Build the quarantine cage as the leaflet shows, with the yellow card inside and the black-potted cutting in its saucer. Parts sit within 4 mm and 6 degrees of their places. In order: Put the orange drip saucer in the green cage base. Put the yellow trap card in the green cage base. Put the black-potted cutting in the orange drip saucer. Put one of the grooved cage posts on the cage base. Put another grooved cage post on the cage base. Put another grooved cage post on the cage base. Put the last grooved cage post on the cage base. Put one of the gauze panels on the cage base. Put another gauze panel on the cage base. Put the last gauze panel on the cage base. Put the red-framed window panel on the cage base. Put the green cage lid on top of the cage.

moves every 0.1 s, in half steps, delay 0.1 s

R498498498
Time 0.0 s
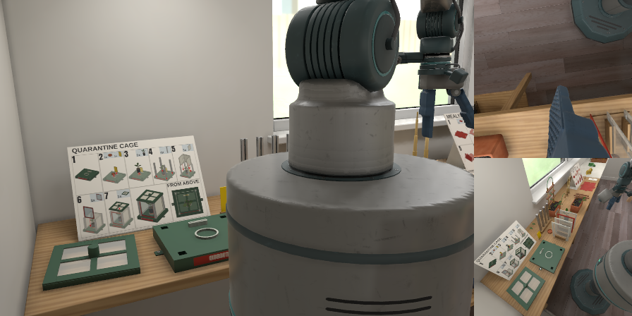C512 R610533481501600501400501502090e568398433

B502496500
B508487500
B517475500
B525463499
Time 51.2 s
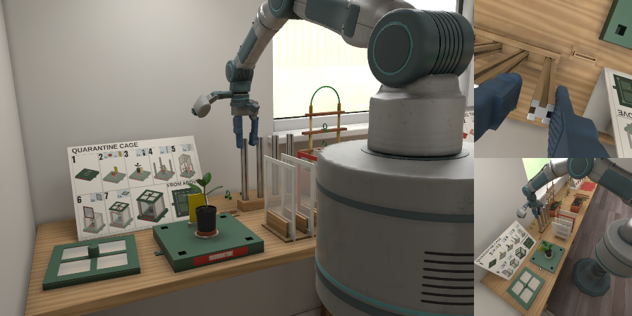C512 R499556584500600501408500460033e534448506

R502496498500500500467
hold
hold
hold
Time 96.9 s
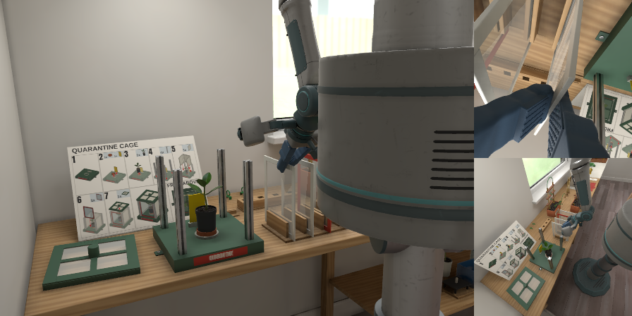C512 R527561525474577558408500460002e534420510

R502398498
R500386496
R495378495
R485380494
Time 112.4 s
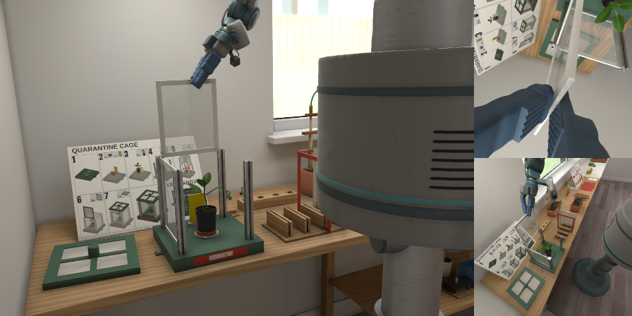C512 R465501537442578475541500409002e535385492

hold
hold
hold
R504524497
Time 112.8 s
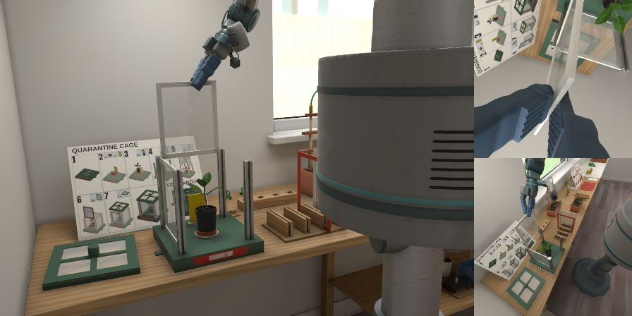C512 R465502537442578475541501409002e535385493

R502552496
R502578498
R502586500
R502592498
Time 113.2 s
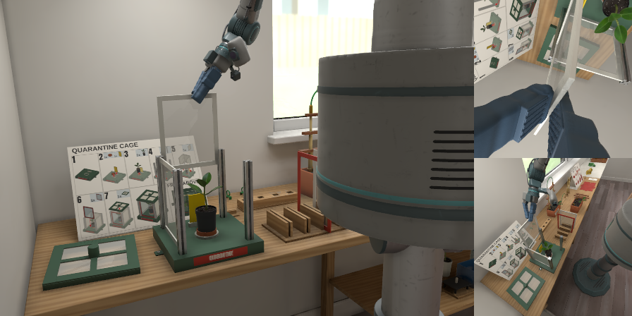C512 R465514537442578474541500409002e533391496

R502592498
R502590498
R504592498
R504590498500500502500
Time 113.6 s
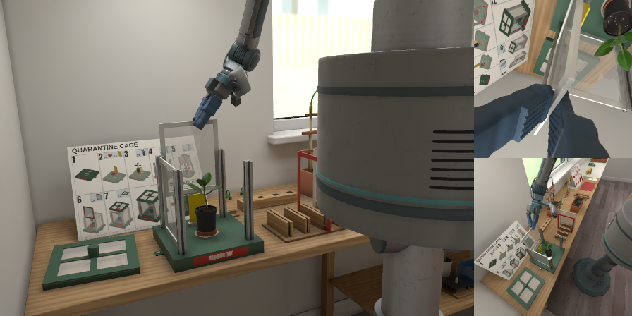C512 R465533538442578474541500409002e530405503

R502586498
R502572498
R502556496
R502534496
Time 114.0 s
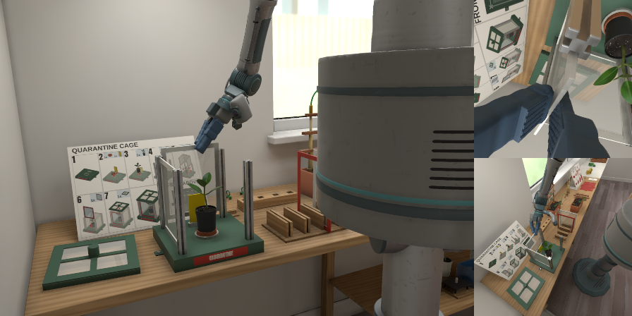C512 R465550538442577473541500409002e528420507

R502520498
R502506498
hold
hold
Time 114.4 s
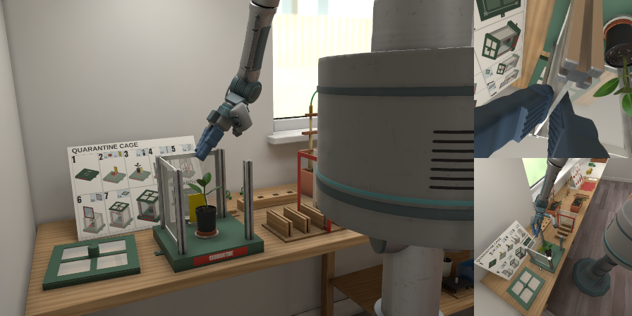C512 R465554538442577474541500409002e527425508

hold
R502496498500500500514
hold
hold
hold
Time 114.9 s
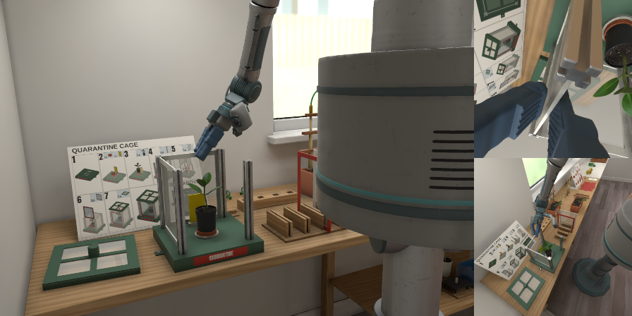C512 R465554538442577474541500409018e527425508

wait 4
R503496494
R505492491
R503474490
R503452494
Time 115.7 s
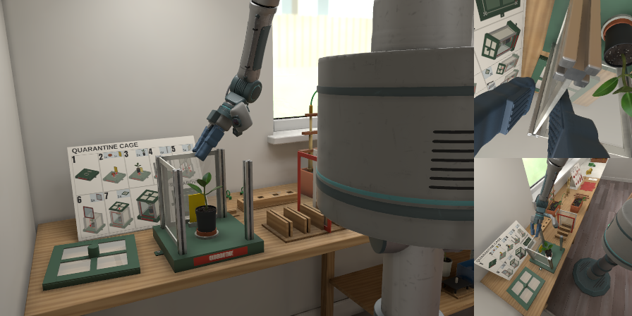C512 R466554537442577474541500409020e527424508

R502420498500502502500
R506404499500506504500
R527420497495516509500
R551454496488526513500
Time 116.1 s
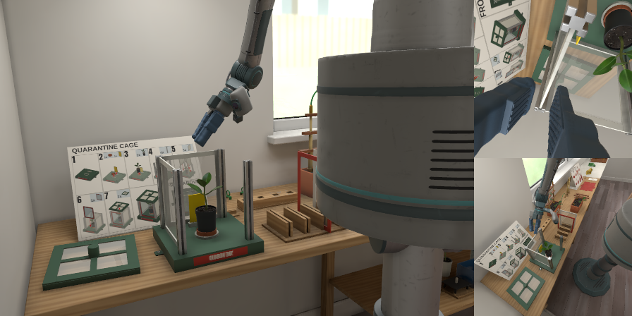C512 R466541537440576475539501408020e529412505

R573486497484534512500
R581500498485536510500
R584508492487538508500
R584510492487538508500
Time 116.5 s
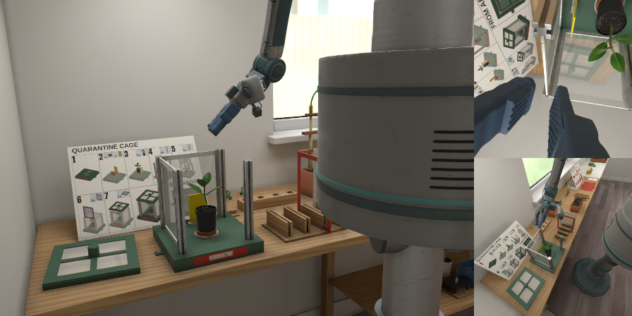C512 R478535537430570483519495402020e539406507

R585510494489538507500
R587510496489538505500
R587510496492540503500
R587510496494540503500
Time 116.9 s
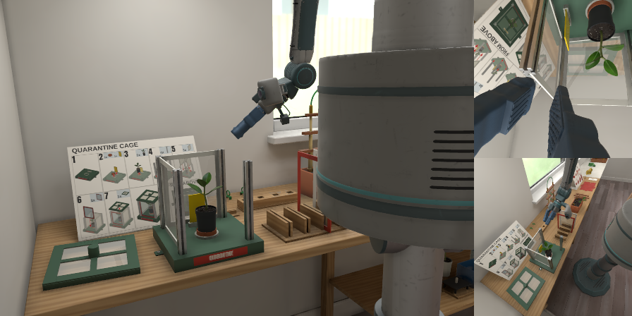C512 R495538537424565498492487401020e551405511

R587510496494540501500
R589512497494540499500
R591512497496540498500
R593512497497540496500
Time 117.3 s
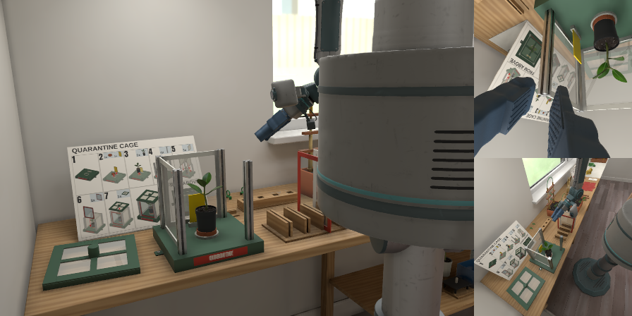C512 R513540537425565516465482408020e563405513

R593512497497540494500
R595512497499540492500
R597514496499540490500
R599514496499540488500
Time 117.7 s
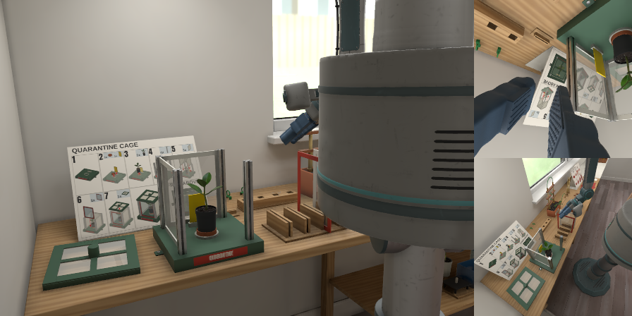C512 R532543537435568535440483422020e575405513

R601514496500538484500
R601514496500538482500
R601514494500536482500
R599514494500534482500
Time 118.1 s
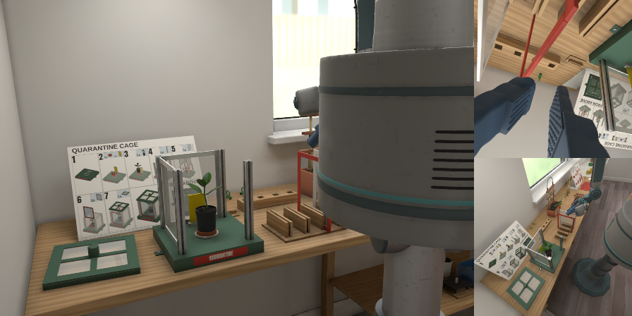C512 R553547537454573550420489441020e584405513

R583512496500528482500
R561508497500520486500
R531504498501510492500
R510500499500504496500
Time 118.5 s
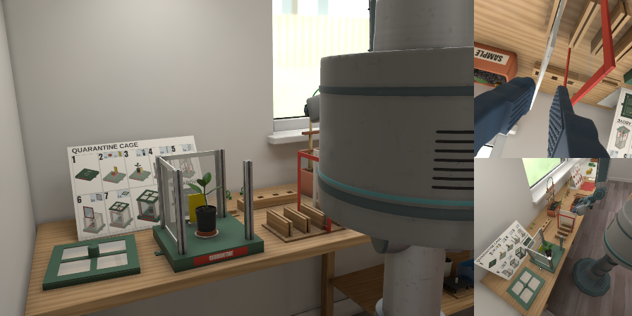C512 R570549537472577558409499458020e591406512

hold
hold
hold
hold
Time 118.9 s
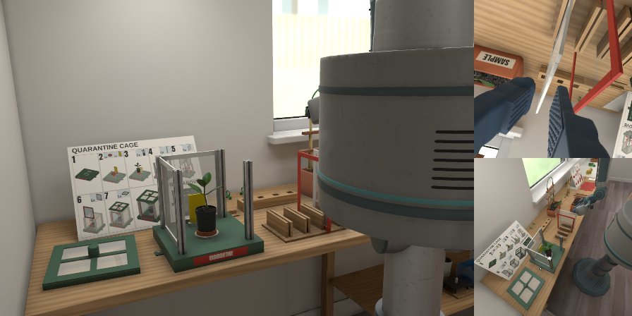C512 R572550537475577558408500460020e591406512

hold
R496498500
hold
R496498498
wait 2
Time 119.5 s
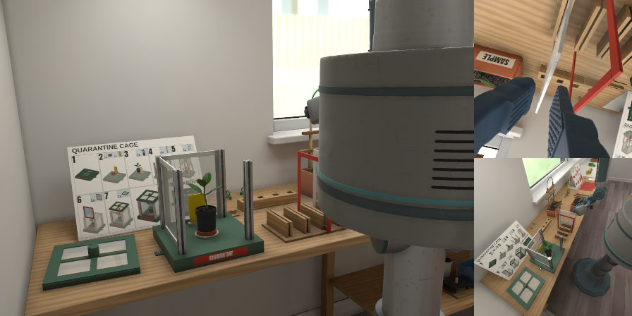C512 R571550537475577558408500460020e590406512

hold
R492516515
R486534531
R484548534
R487546527
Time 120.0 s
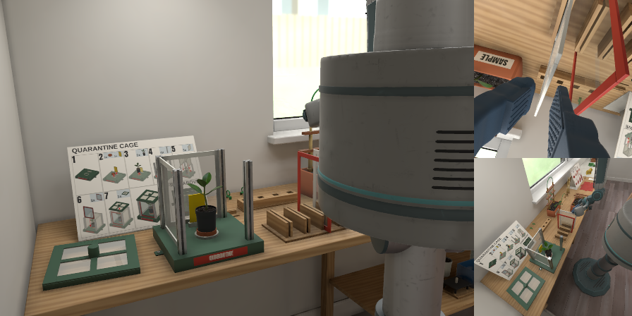C512 R570553540475577558408500460020e588410514

R496534516
R507516507
R510504501
hold
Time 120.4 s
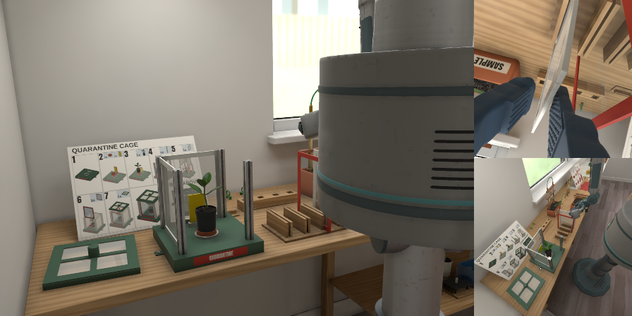C512 R569561544475577558408500460020e587417516

hold
R498498498500500500480
hold
hold
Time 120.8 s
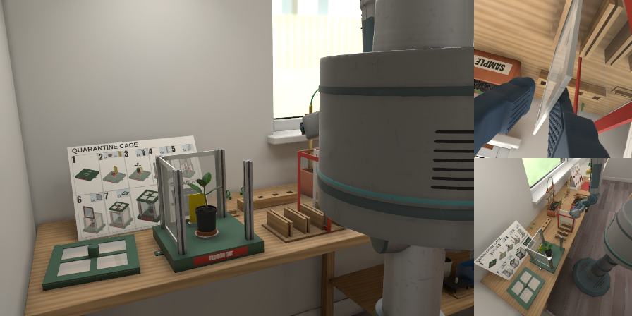C512 R569561544475577558408500460019e588417516

hold
hold
hold
R498464498
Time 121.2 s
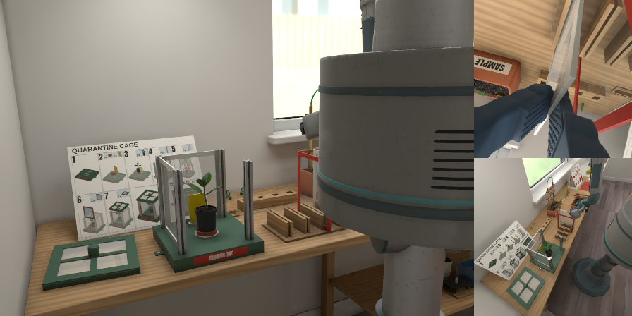C512 R569561544474577558408500460002e588417516

R498428498
R498396498
R498384496
R498376498
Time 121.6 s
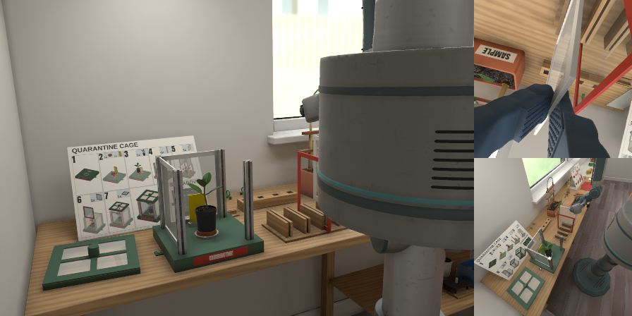C512 R569546544475577558408500460002e587405512

R498376498
R490378497
R481380494
R465384490
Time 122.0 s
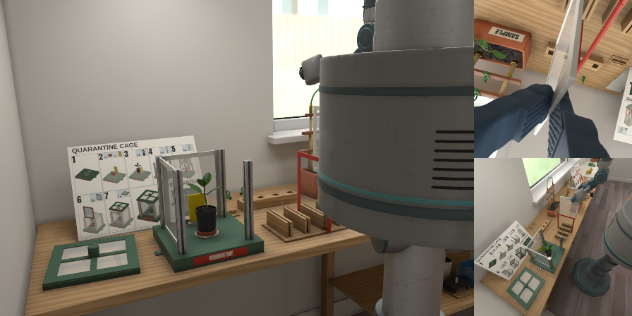C512 R568522544475577558408500460002e584380497

R450390484
R430404478
R415418472
R399438468
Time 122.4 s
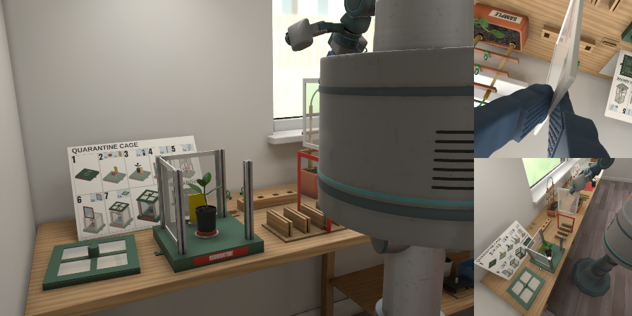C512 R557501540475577558408500460002e575361478

R391456465
R387474464
R385486464
R383492464
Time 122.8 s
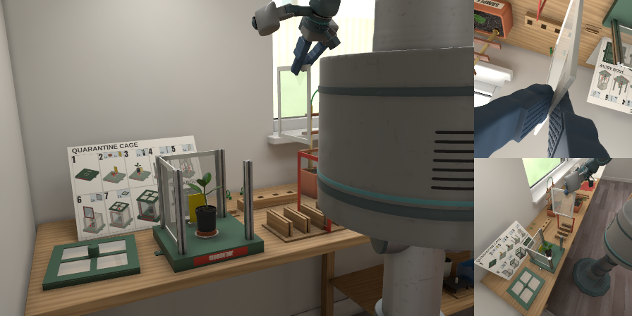C512 R535493533475577558408500461002e562354465

R384496462
R384498460
R386498462
R387496464
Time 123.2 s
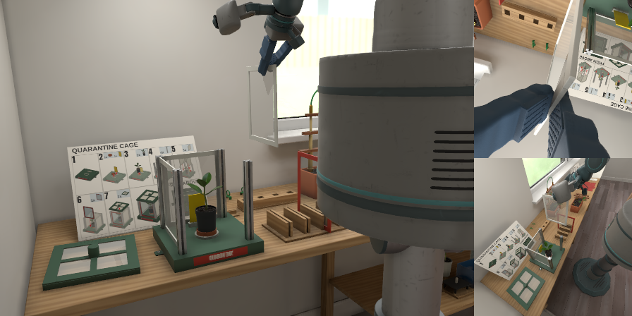C512 R511493525475577559408500461002e548354459

R397500466
R428516475
R465528486
R492524497
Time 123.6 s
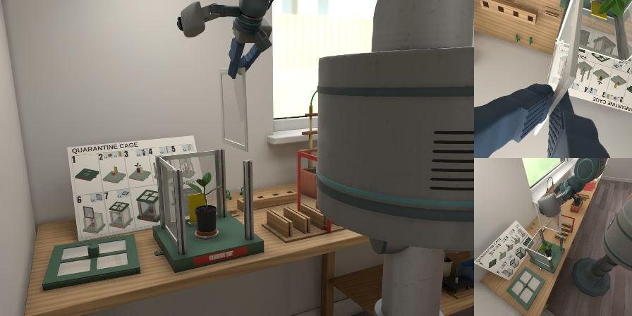C512 R493495519475577558408500460002e536357456

hold
hold
hold
hold
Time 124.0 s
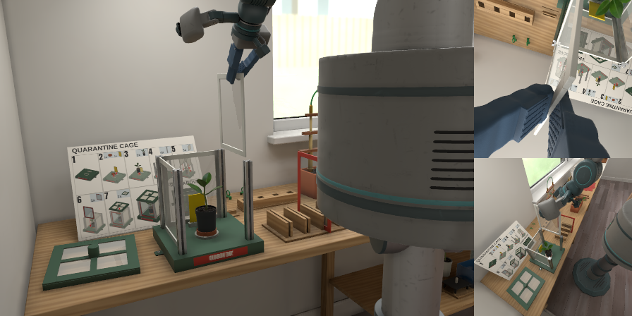C512 R493497519474577558408500460002e534359458

hold
hold
R506498497
hold
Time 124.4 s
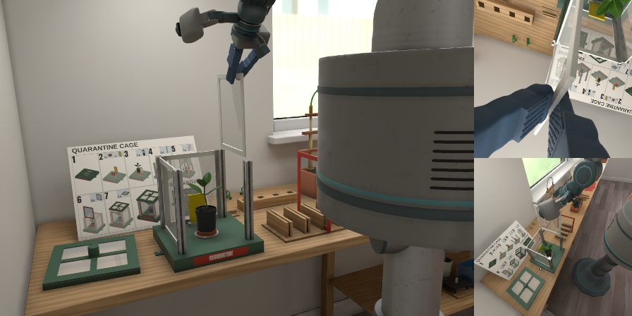C512 R493497519474577558408500460002e534359458

hold
R502496498
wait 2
R502498498
R500502498
R500506498
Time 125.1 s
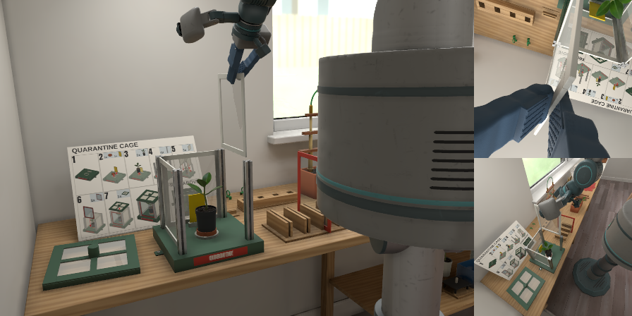C512 R493497519474577558408500460002e534359458

R500508498
R502510496
R502510496
R502508496
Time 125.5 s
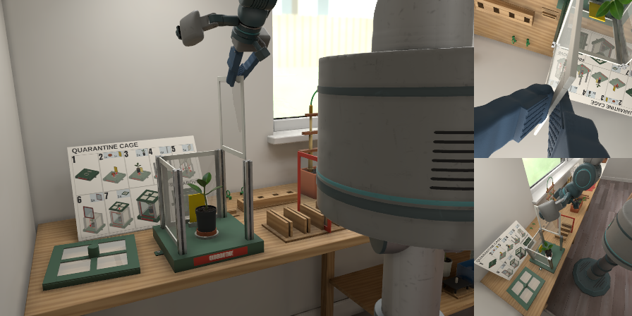C512 R493500520474577558408500460002e532360459

R502508498
hold
R502502498
R502498496
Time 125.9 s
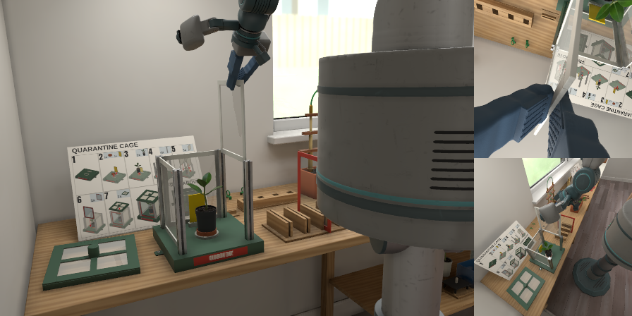C512 R493502520474577558408500460002e531362461

hold
hold
hold
hold
R504524498
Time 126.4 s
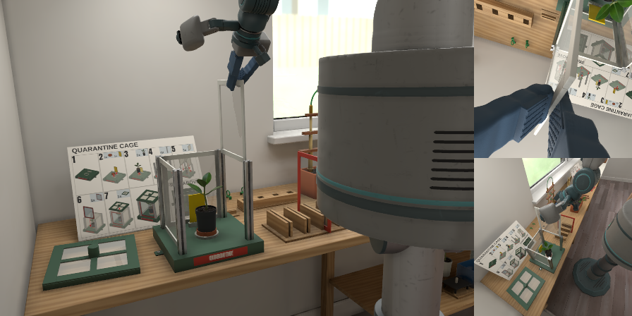C512 R493502519474577558408500460002e530362461

R504554498
R502580498
R500586498
R502590496
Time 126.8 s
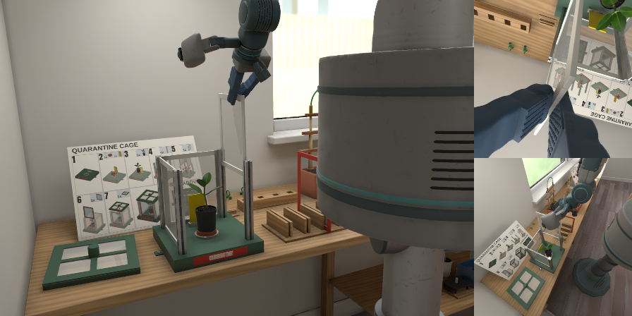C512 R493514520474577558408500460002e524369467

R504590497
R504592498
R504592498500500502500
R502590496
